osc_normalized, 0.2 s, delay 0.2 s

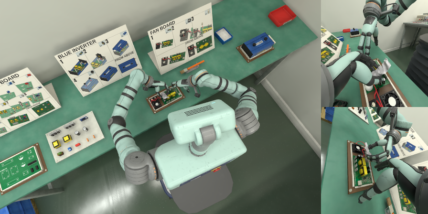R 393 -133 85, 0 0 -100, 65 76 0, 81, tips 13 -10 103, 18 89 104, 3 90 105. L 406 -32 72, -64 -6 -76, -8 100 0, 23, tips 12 -20 104, 18 -56 105, 4 -56 105. Base. Camera 3 156 1177, 29 -12 -95, -40 -91 -1

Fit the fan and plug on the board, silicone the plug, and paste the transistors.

[0.000, 0.000, 0.000, 0.000, 0.000, 0.000, -1.00, 0.000, 0.000, 0.000, 0.000, 0.000, 0.000, 0.007, 0.000, 0.000, 0.000, 0.000, 0.000, 0.000, 0.000, 0.000, 0.81, 0.000, 0.000, 0.000, 0.000, 0.000, 0.000, 0.000, 0.000, 0.000, 0.000, 0.000, 0.000]
